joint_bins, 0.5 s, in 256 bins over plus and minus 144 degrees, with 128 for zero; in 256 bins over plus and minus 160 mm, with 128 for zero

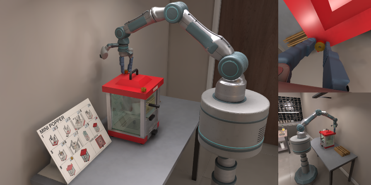R joints -7 48 70 0 62 35, 708 85 364, 0 0 -100, 47 88 0, 27. Torso joints 310. Base. Camera -487 1380 959, 59 -71 -39, -77 -64 0

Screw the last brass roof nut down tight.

128 128 128 128 128 127 107 128 128 128 128
